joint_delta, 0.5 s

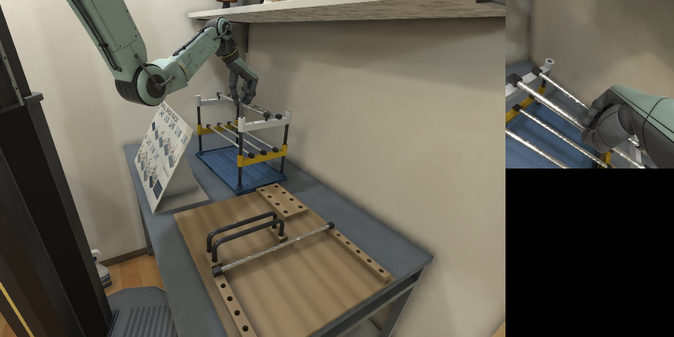R joints -53 17 101 -14 -90 23, 451 438 291, -9 -4 -100, 90 43 -10, 7, tips 19 42 148, 31 68 150, 8 68 150, -14 52 68. Torso joints 824. Base. Camera 365 -568 524, 13 88 -46, 99 -12 5

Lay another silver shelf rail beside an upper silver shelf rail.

R499496496500508503493t501516495i499492498m499492497r500500500 B500500500
